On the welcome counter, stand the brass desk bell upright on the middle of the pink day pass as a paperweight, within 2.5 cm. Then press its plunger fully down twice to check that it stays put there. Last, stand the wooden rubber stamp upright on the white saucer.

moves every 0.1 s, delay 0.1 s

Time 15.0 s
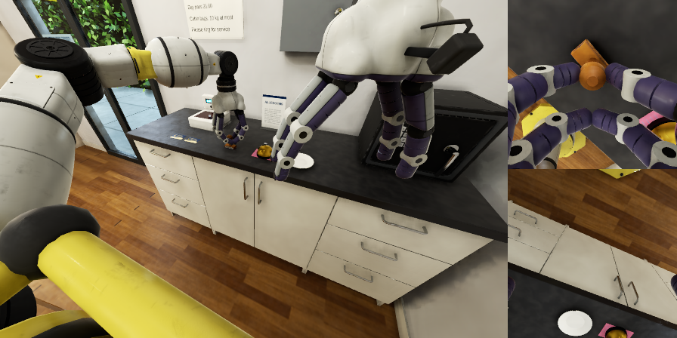C538 R542548318500600500400500497201t529383735i529616735m471616735r471384735e639484254 L471605448500600500590500543025t529525734i529475733m471489728r471511728e385518368

L511466495i500524491e511486496
L521465491e518484497
L532466488e525484498
L541474483e530485498
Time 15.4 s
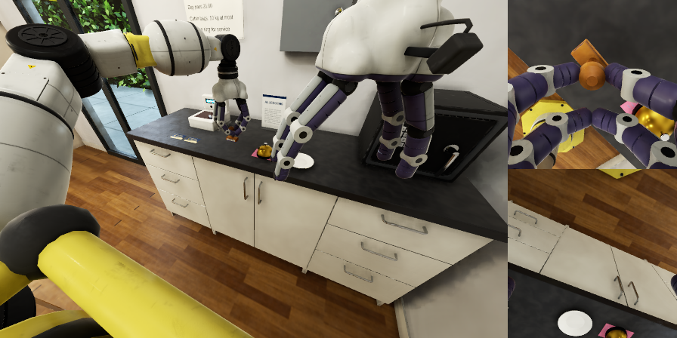C538 R542548318500600500400500497201t529383735i529616735m471616735r471384735e639484254 L476590446501600500590499543025t529525734i529474734m471489729r471511729e389512367

L546481481
L547489481
L548495481
L549499480
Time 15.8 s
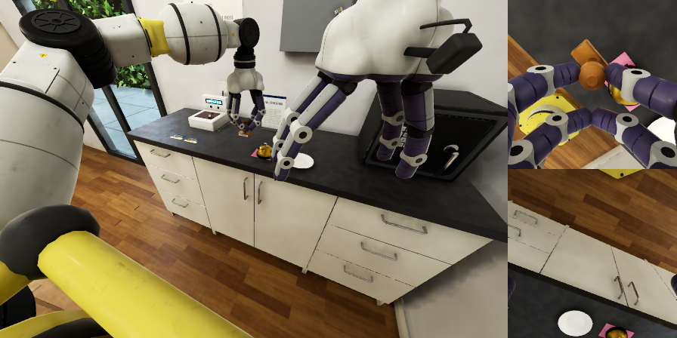C538 R542548318500600500400500497201t529383735i529616735m471616735r471384735e639484254 L494581439500600500590500543025t529525734i529474734m471489729r471511729e402506366

L550500479e534494498
L550500479e535494497
L549499479e535496497
L549500480e535499497
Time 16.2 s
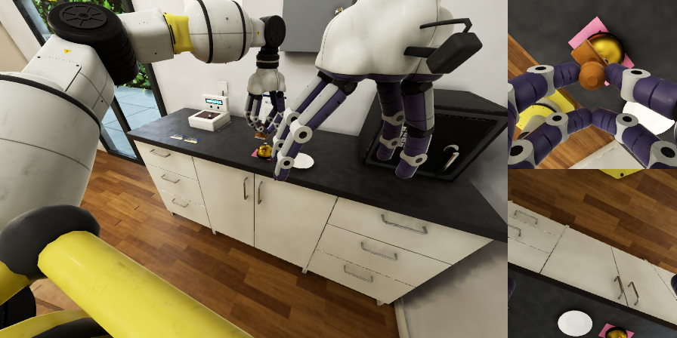C538 R542548318500600500400500497201t529383735i529616735m471616735r471384735e639484254 L516581430499600500590501543025t529525734i529474734m471489729r471511729e418504366

L549501480e536500496
L550502480e537501495
L548503480e537501494
L548506480
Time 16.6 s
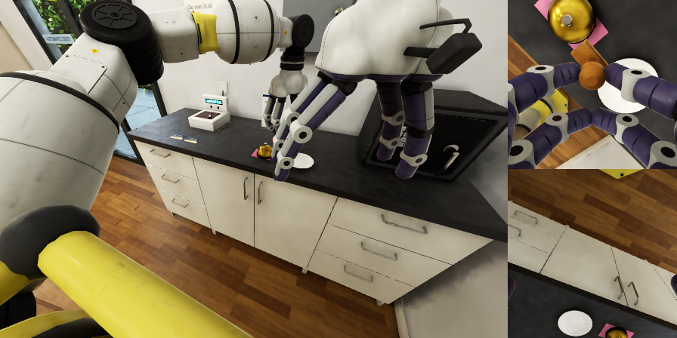C538 R542548318500600500400500497201t529383735i529616735m471616735r471384735e639484254 L536581422499600500590501543025t529525734i529474734m471489729r471511729e434504364

L545510482
L537515485
L528517489
L517518493
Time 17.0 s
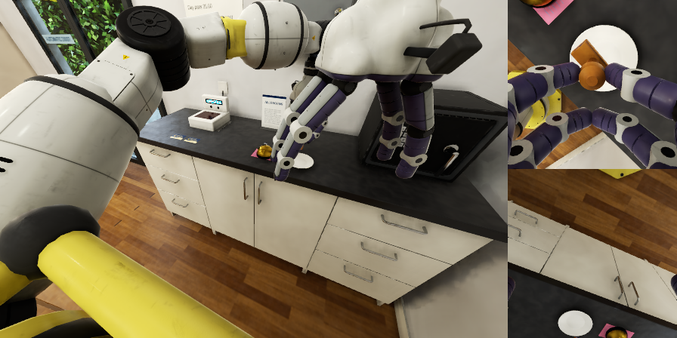C538 R542548318500600500400500497201t529383735i529616735m471616735r471384735e639484254 L555585414499600499590501543025t529525734i529474734m471489729r471511729e450507362

L508515497
L502509500
hold
hold
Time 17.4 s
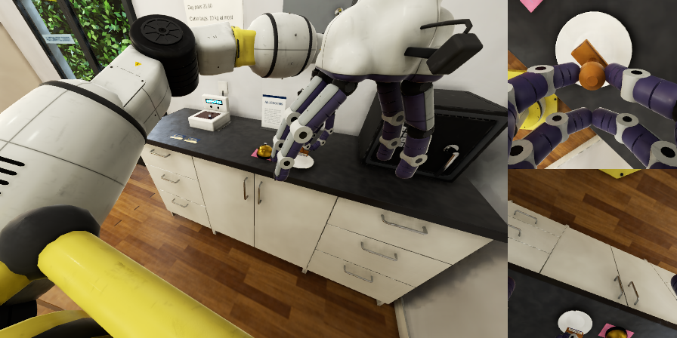C538 R542548318500600500400500497201t529383735i529616735m471616735r471384735e639484254 L560591412499600500590501543025t529525734i529474734m471489729r471511729e454510362

hold
L499511500
L499521500
L499525501
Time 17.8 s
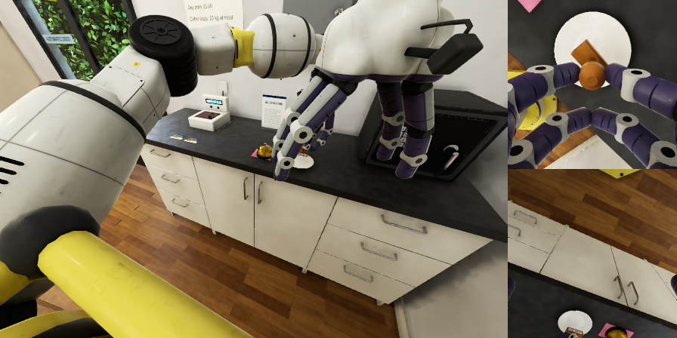C538 R542548318500600500400500497201t529383735i529616735m471616735r471384735e639484254 L560593412500600500590500543025t529525734i529474734m471489729r471511729e453510363

L500519501
L500513500e499502501
L500511499t500488496i500518494m500505498r500495498
Lt500496498i500506498m500502499r500498499
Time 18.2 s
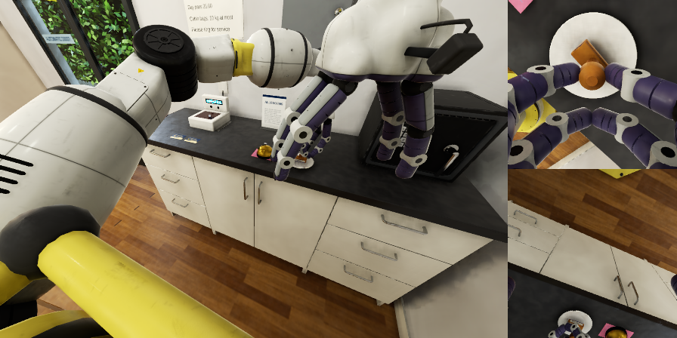C538 R542548318500600500400500497201t529383735i529616735m471616735r471384735e639484254 L559602412500600500590500543025t529525734i529474734m471489729r471511729e452513364

L500503500t500501500i500499500m500499500r500501500
L500501500t500503500i500497500m500497500r500503500
Lt500504500i500495500m500495500r500505500
Lt500511500i500488500m500482503r500518503
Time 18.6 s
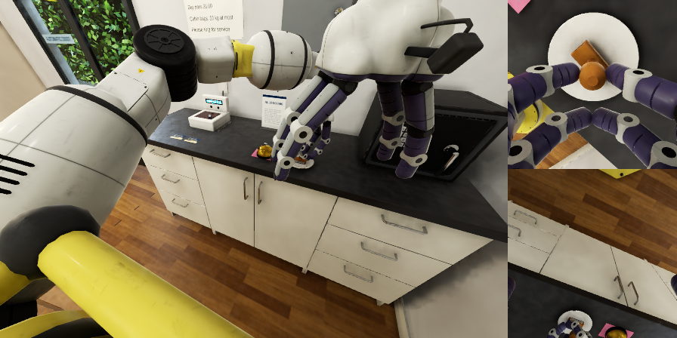C538 R542548318500600500400500497201t529383735i529616735m471616735r471384735e639484254 L560603412500600500590500543030t529527734i529472734m471488729r471512729e452514364

Lt500509500i500492500m500481504r500519504
Lt500505500m500484504r500516504
Lm500491503r500509503
Lm500495502r500505502
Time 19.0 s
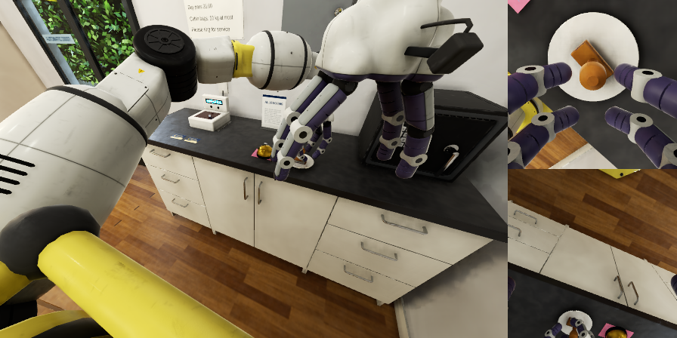C538 R542548318500600500400500497201t529383735i529616735m471616735r471384735e639484254 L560603412500600500590500543049t529537734i529463734m471469733r471531733e452514364

Lm500497501
hold
Lr500501500
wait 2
L500489500t500512500i500487500m500487500r500513500
L500478500t500524500i500476500m500475500r500525500
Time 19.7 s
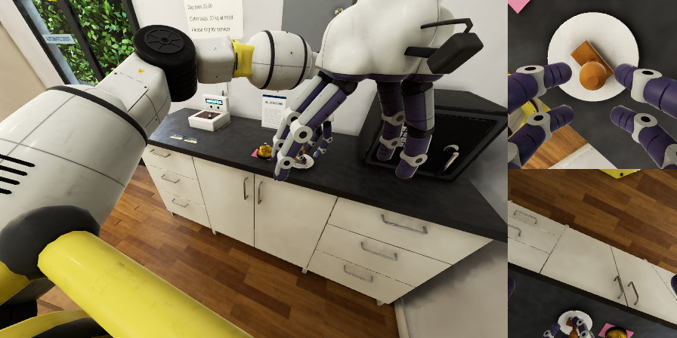C538 R542548318500600500400500497201t529383735i529616735m471616735r471384735e639484254 L560603412500600500590500543049t529537734i529463734m471464734r471536734e452514364

L500466499t500533500i500466500m500466500r500534500
L499462498t500528500i500471500m500470500r500529500
L497460497
L495459496
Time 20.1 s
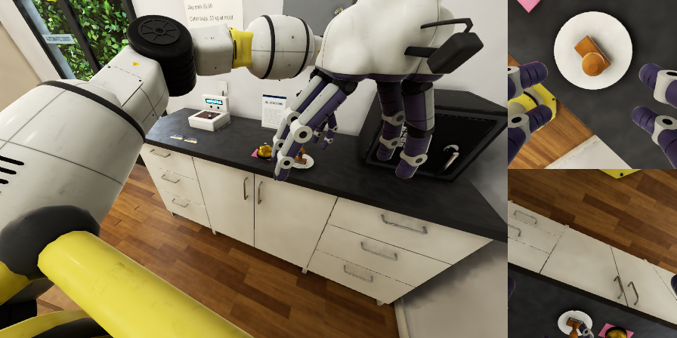C538 R542548318500600500400500497201t529383735i529616735m471616735r471384735e639484254 L559591412501600500590499543116t529572735i529430735m471430735r471570735e452509362

L494462495
L495468494e499484491
L496478494r500501500
L497484496
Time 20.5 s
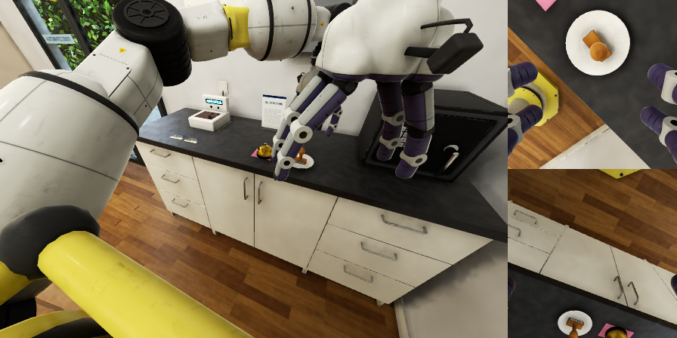C538 R542548318500600500400500497201t529383735i529616735m471616735r471384735e639484254 L557575410501600500590499543129t529578734i529423734m471422735r471577735e451503359

L497493498
hold
L500501500
hold
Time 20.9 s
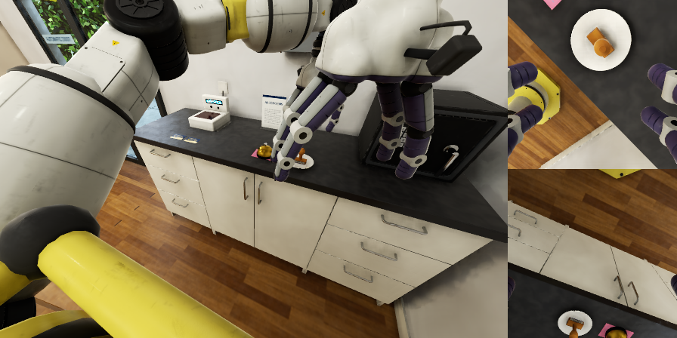C538 R542548318500600500400500497201t529383735i529616735m471616735r471384735e639484254 L556571409500600500590500543130t529578734i529423734m471422735r471577735e450500358

hold
hold
hold
hold
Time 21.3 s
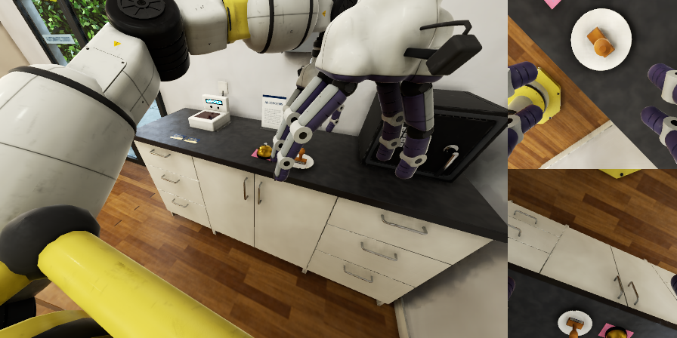C538 R542548318500600500400500497201t529383735i529616735m471616735r471384735e639484254 L556571408500600500590500543130t529578734i529423734m471422735r471577735e451501358

hold
hold
hold
hold
